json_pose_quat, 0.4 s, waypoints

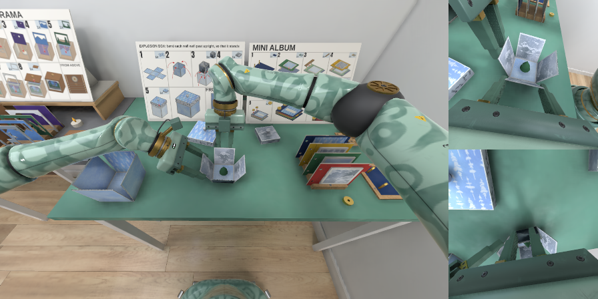R 523 -2 898, -25 1 -97, -4 -100 0, 24. L 461 67 882, -2 -77 -64, -100 2 0, 66. Base. Head 0 49. Camera 192 0 1262, 66 0 -75, 0 -100 0
{"right": {"position": [0.523, -0.002, 0.898], "rotation": [0.004, -0.992, 0.019, 0.127], "gripper": 0.024}, "left": {"position": [0.461, 0.067, 0.882], "rotation": [0.303, 0.635, -0.646, 0.297], "gripper": 0.066}, "base": [0.000, 0.000, 0.000], "head": [-0.002, 0.849]}

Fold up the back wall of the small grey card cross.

{"right": {"position": [0.482, 0.000, 0.894], "rotation": [0.003, -0.993, 0.019, 0.116]}, "left": {"rotation": [0.303, 0.635, -0.645, 0.297], "gripper": 0.055}, "head": [-0.005, 0.849]}
